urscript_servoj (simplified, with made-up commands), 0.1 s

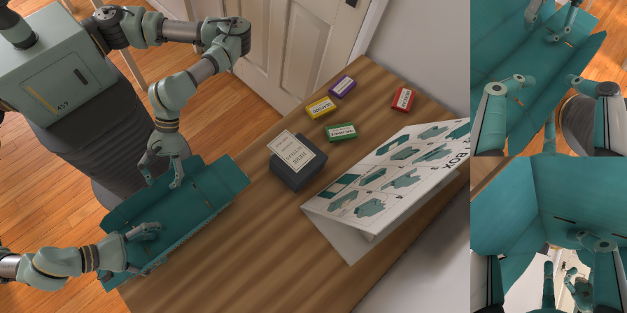R joints 67 36 -57 91 -105 71 49, 593 -59 39, 24 76 -60, -92 37 11, 71, tips 0 -45 147, 34 21 146, -39 22 147. L joints 87 45 -79 126 -124 72 -48, 479 54 66, 36 -56 -75, -46 -80 37, 60, tips 0 38 145, 28 -16 144, -39 -19 146. Torso joints 203. Base. Camera 854 57 804, -37 23 -90, 65 76 -7
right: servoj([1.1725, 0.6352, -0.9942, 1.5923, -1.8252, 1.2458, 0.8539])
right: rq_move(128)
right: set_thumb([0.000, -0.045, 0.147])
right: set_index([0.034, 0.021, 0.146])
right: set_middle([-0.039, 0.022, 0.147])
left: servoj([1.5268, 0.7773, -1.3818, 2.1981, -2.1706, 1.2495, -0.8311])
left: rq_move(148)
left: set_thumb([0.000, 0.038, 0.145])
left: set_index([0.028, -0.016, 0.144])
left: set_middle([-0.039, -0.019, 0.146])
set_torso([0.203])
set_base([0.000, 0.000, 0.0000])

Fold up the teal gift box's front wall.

right: servoj([1.1460, 0.6360, -1.0029, 1.5982, -1.8394, 1.2264, 0.8441])
right: rq_move(74)
right: set_thumb([0.000, -0.041, 0.148])
right: set_index([0.084, 0.026, 0.138])
right: set_middle([-0.039, 0.023, 0.147])
left: servoj([1.5829, 0.7010, -1.3999, 1.8828, -1.8524, 1.3170, -1.2026])
left: rq_move(227)
left: set_thumb([0.000, 0.023, 0.141])
left: set_index([0.010, -0.006, 0.137])
left: set_middle([-0.009, -0.005, 0.136])
